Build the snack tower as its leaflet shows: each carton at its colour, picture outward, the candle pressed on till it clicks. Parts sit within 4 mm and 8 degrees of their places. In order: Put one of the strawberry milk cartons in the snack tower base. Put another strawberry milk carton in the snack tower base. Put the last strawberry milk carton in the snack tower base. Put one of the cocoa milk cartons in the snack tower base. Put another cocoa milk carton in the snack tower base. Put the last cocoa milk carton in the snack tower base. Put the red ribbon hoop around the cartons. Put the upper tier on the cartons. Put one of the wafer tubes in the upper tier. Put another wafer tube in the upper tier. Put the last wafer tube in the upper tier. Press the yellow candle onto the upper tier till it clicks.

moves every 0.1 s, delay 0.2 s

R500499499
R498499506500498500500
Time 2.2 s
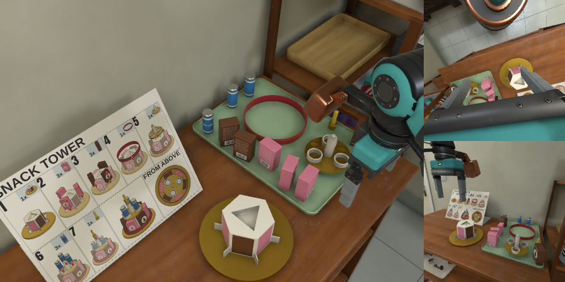C548 R567652358500600500423500436110

R495499516500496500460
R489499534500492500460
R483499550500489500480
R478500563500485500500
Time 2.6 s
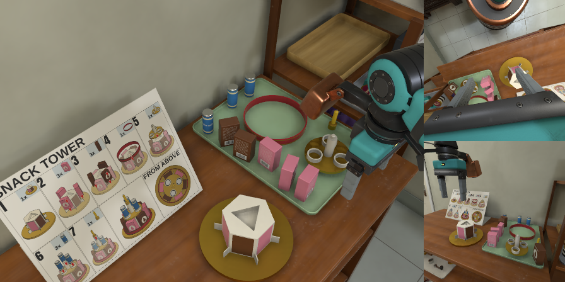C548 R564652366500600500427500431070

R476500569500484500500
R476503571500483500500
R476509571500483500500
R477523566500484500500
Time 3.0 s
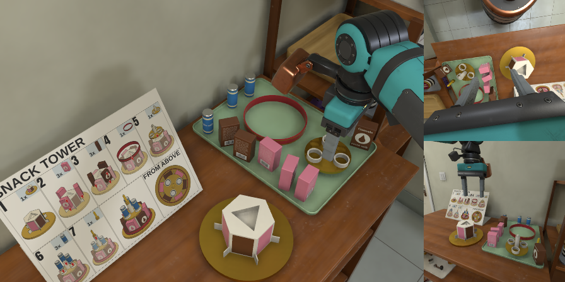C548 R556653391500600500443500418069

R480538558500486500500
R485554543501490501500
R490565528501493501500
R495570513
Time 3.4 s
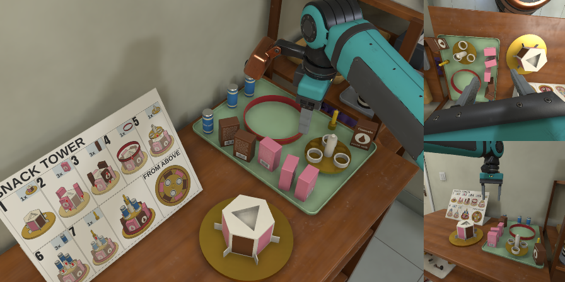C548 R549665410500600499456499410069

R498570504
R499561500
R500547498
R500530498
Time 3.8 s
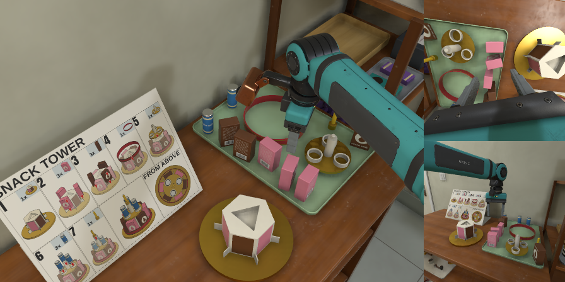C548 R548690414500600500458500409069

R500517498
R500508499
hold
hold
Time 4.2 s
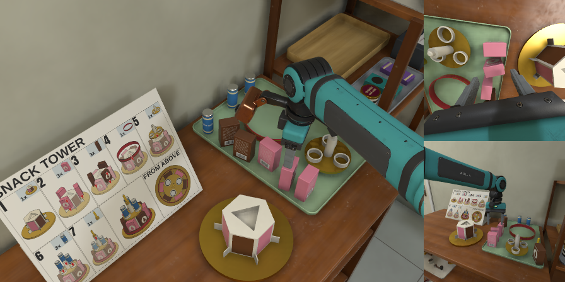C548 R548699414500600500458500409069

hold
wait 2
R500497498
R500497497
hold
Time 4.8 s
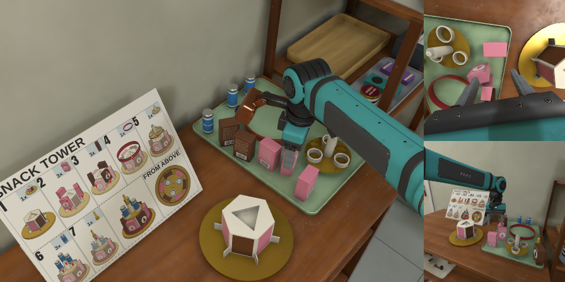C548 R548699414500600500458500409069

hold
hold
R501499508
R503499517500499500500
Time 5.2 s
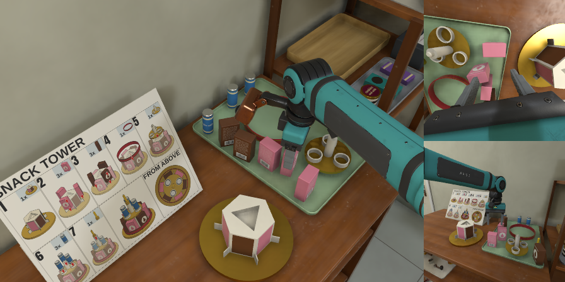C548 R548699414500600500458500409069

R506503529
R507508532500498499500
R506519524
R503526511
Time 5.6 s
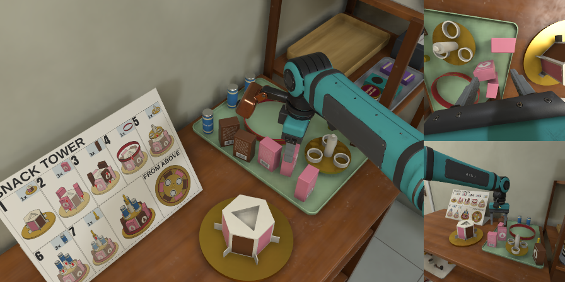C548 R549700422500600500459500409069

R501527502
R500521498
R500514499
R500508498
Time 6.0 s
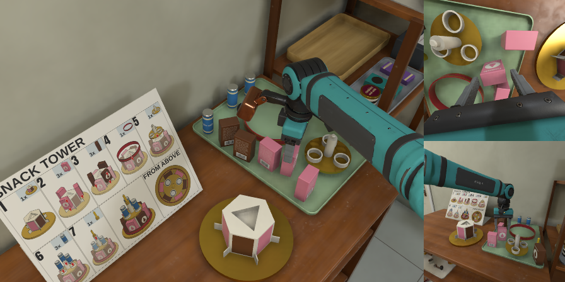C548 R550709426501600500460500408069

R500504499
hold
hold
R500499499500500500480
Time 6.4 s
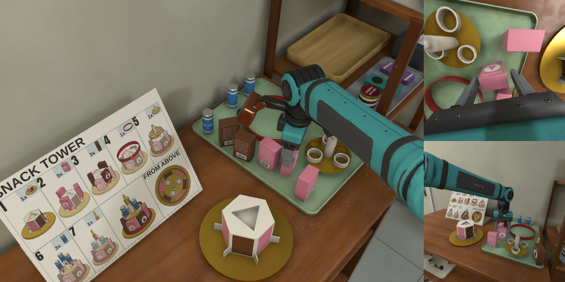C548 R550712426501600500460500408069

hold
hold
hold
hold
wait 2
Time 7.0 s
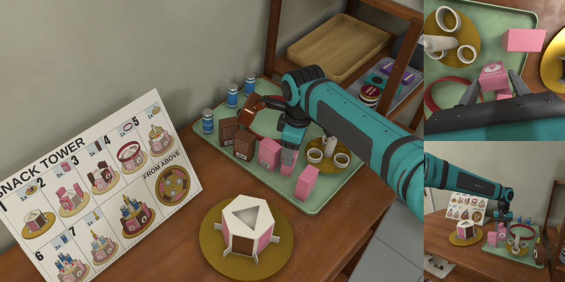C548 R550712426501600500460500408053

hold
R499488499501500500494
R499475498
R498456494500501501500
R497444488500502500500
R493439475500504500500
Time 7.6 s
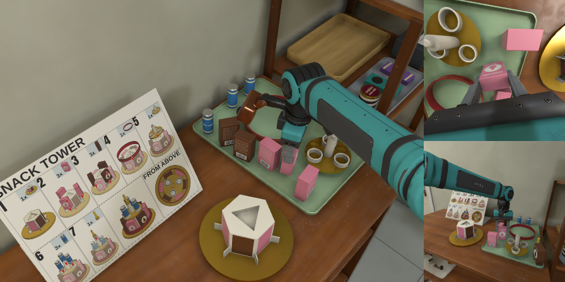C548 R550707426501600500460500408053

R489442461500506500500
R486454446500508500500
R483467437500510500500
R481481430500511500500
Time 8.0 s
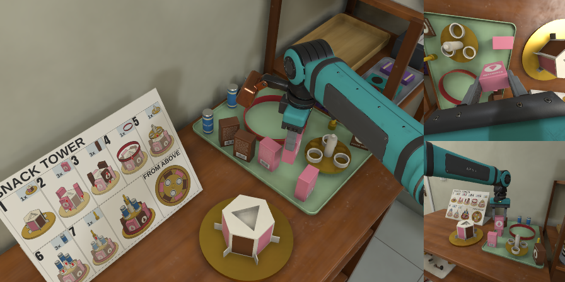C548 R547687416500600500455500411053

R480490428500511500500
R481496427500511500500
R481499428499511500500
R482502431499511501500
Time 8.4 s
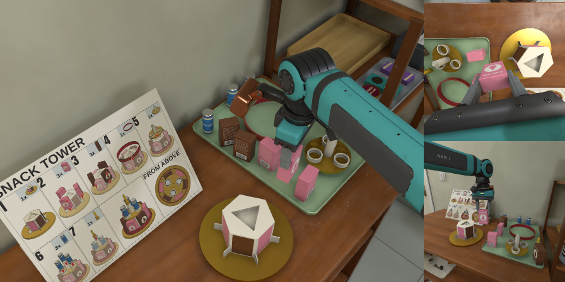C548 R540680388501600501442501419053

R483504438499510501500
R487505451500508500500
R491506465500506500500
R495506480
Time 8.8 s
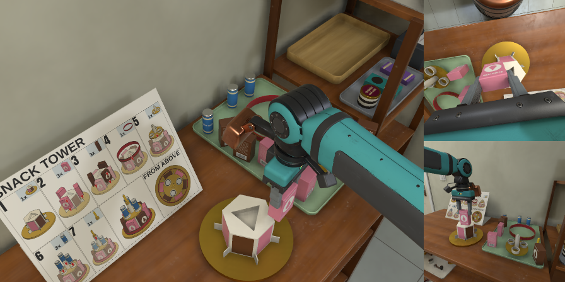C548 R534681368500600500433500426053

R498506490
hold
hold
hold
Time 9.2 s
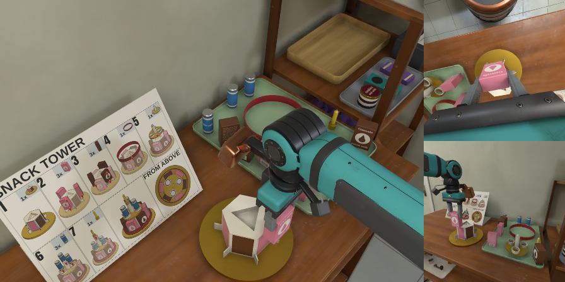C548 R532684361500600500430500428053

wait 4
R501499500
hold
hold
hold
R499508500500501500500
R499519500
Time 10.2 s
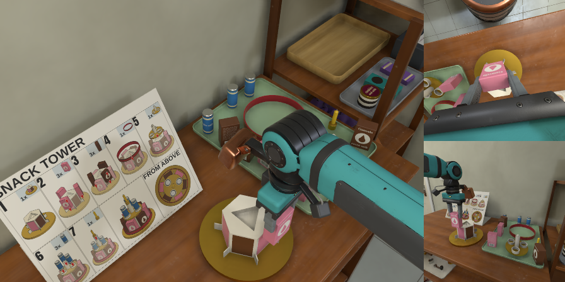C548 R532684361500600500430500428053

R499533500
R499541500
R499542500
R499539501
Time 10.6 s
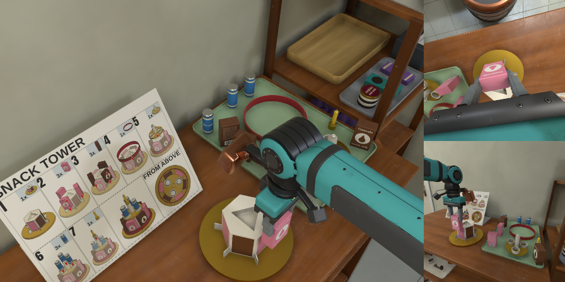C548 R532695361500600500430500429053

R499531501
R499524501
R499514500
R500508500
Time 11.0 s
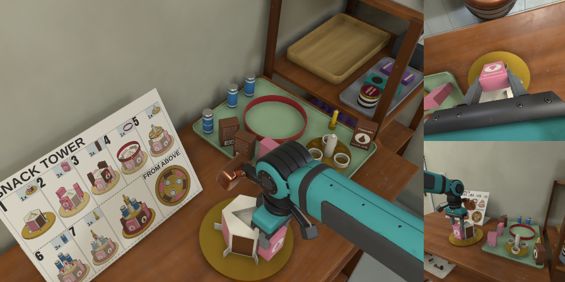C548 R531707362500600500430500429053

R500503500
R501501500500500500510
R501500499500500500508
hold
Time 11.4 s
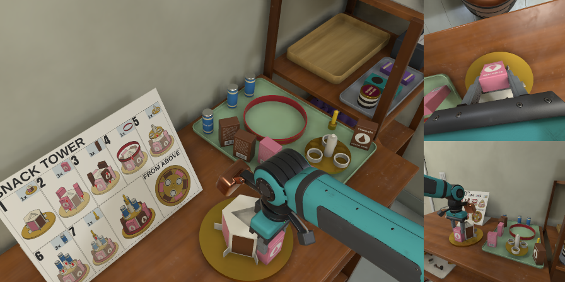C548 R531710362500600500430500429053

hold
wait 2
R500489499
R500478500
R501464505
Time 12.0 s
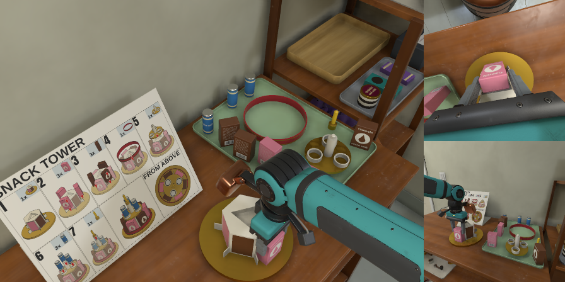C548 R531710362500600500430500429061

R503457513500499500508
R507463532500498500500
R511476551500496500500
R518491563500496500500
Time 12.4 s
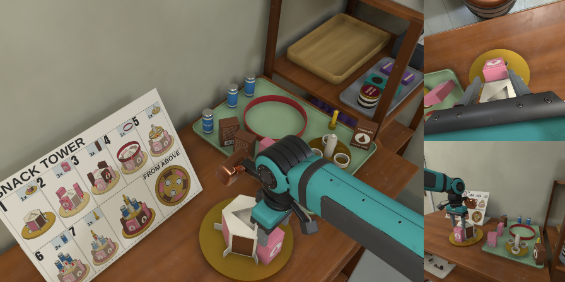C548 R531698365500600500430500428069

R525497565500495500500
R535499559500495500500
R543499553500495500500
R547502545501496500500
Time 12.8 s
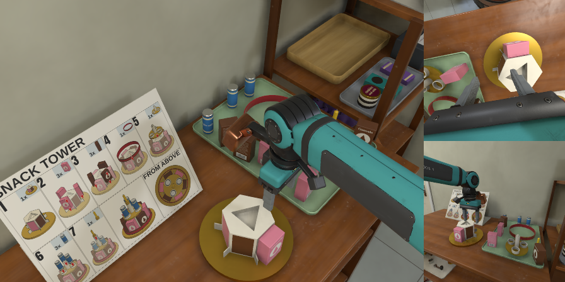C548 R540694389500600500435500424069

R545505537501496500500
R534509526
R523511516
R512510507
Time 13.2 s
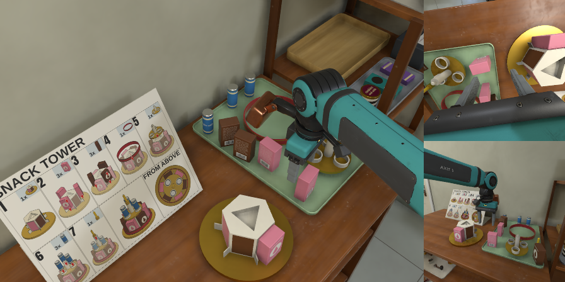C548 R554695402499600500438499421069

R505507502
hold
hold
hold
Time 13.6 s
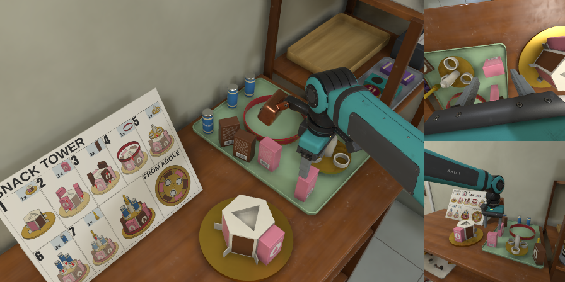C548 R558699406500600500439500421069

R500499499
hold
R501505499
R501516499
R500526499
R500531499
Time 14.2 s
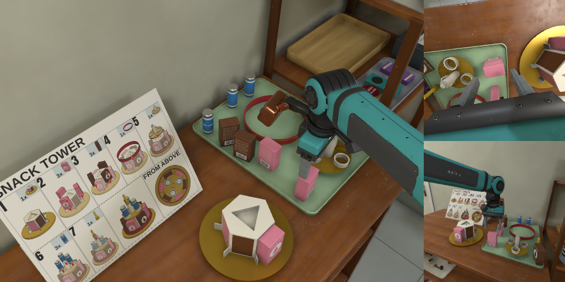C548 R558700406500600500439500421069

R500527498500499500500
R500519498
R500509499
R500503499
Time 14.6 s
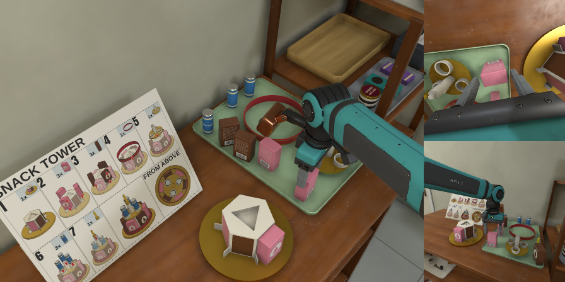C548 R558710406500600500439500421069

hold
hold
R500498499500500500480
hold
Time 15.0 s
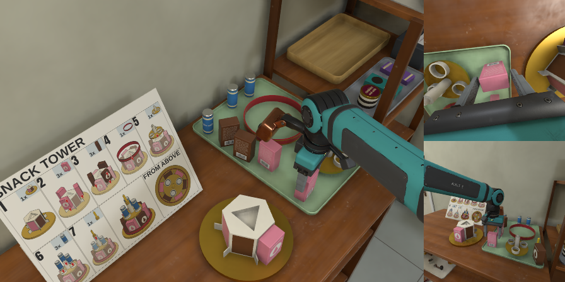C548 R558712406500600500439500421069

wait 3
R500499499500500500494
hold
hold
R500488499
R500476498
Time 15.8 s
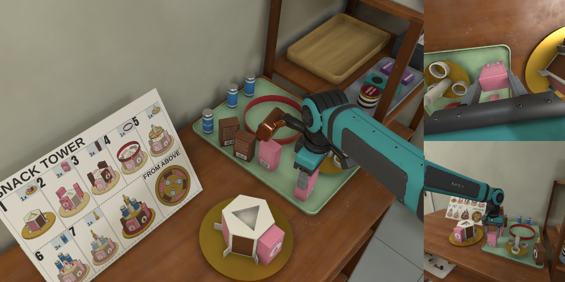C548 R558712406500600500439500421053

R496457496501499500500
R491444493501496500500
R478439486500490500500
R466443478500484500500
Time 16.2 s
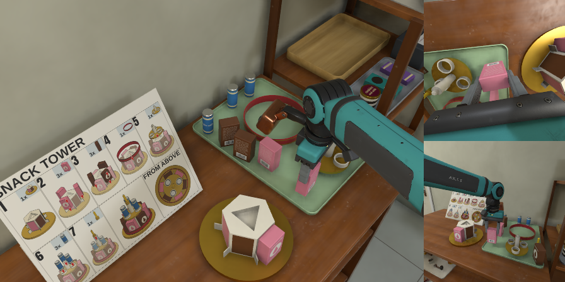C548 R557700405500600500441500420053

R453455469500479500500
R445468463500475500500
R440481460499473500500
R437491459499471500500
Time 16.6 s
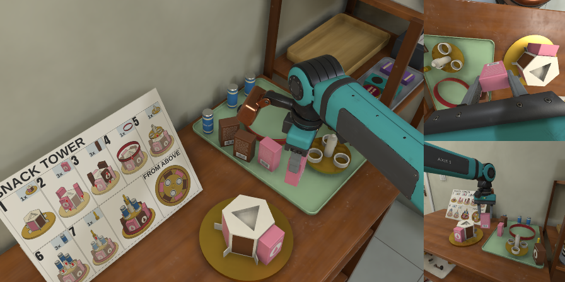C548 R542683395500600501461501408053

R437496459499471501500
R437499459499471501500
R440502461499473501500
R445504464500475501500
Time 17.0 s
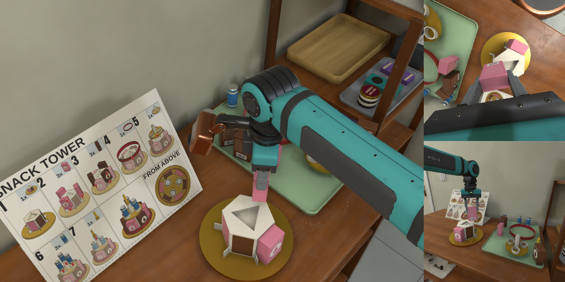C548 R520681381501600500497500400053

R457506472500480501500
R470507480500486501500
R484507489499492501500
R492506494
